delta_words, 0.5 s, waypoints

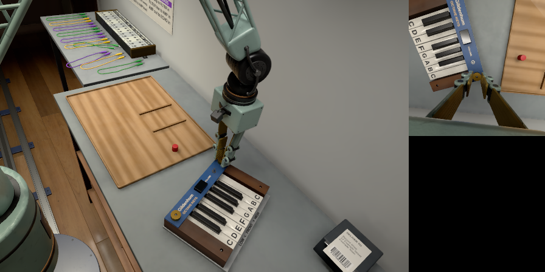R 145 642 590, 0 100 0, -55 0 83, 26. Base. Camera 732, 9 69 72, 99 -13 0

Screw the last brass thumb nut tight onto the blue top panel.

R left 1 up 1 cw 19 close 9 B500500500
